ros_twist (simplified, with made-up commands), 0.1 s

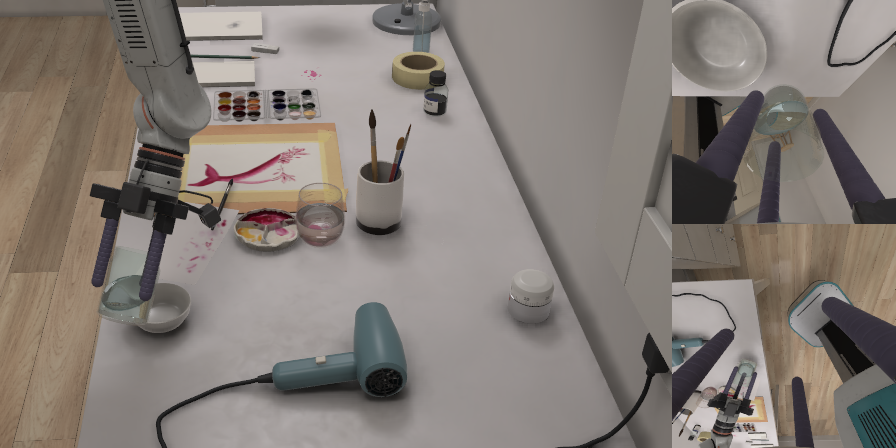R 434 27 315, 0 0 -100, 0 -100 0, 116. L 364 327 106, 19 -56 -80, 95 -12 30, 68. Camera 1203 -258 889, -52 64 -57, 76 65 2

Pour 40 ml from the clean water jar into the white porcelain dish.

right_twist: {linear: {x: 0.000, y: -0.006, z: 0.000}, angular: {x: 0.00, y: 0.00, z: 0.00}}
right_gripper: {position: 0.116}
left_twist: {linear: {x: 0.003, y: -0.010, z: -0.026}, angular: {x: -0.37, y: -0.10, z: -0.04}}
left_gripper: {position: 0.060}
